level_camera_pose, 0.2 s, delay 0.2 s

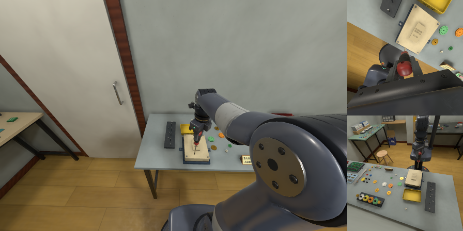R 124 454 382, 1 100 1, 71 -1 71, 31. Base. Camera 1504, 0 64 77, 100 0 0
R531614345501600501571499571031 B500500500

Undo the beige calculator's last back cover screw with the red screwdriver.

R536614345500600501600500492022
